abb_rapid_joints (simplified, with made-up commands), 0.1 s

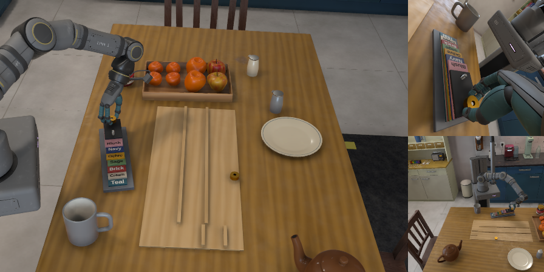R joints -60 73 -39 59 32 96 165, 388 261 70, 0 0 -100, -77 -64 0, 21, tips 13 22 104, 20 55 105, 5 56 105. Torso joints 563. Base. Camera 292 -963 1027, 23 73 -64, 96 -26 5
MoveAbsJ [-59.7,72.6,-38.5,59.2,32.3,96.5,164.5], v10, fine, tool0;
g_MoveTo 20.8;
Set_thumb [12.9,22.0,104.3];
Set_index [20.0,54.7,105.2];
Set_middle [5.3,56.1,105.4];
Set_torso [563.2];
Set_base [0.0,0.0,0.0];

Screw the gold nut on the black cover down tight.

MoveAbsJ [-59.6,72.7,-38.6,59.1,32.3,96.4,164.5], v10, fine, tool0;
g_MoveTo 25.0;
Set_thumb [12.8,19.3,104.7];
Set_index [20.6,57.3,105.3];
Set_middle [5.3,58.1,105.4];
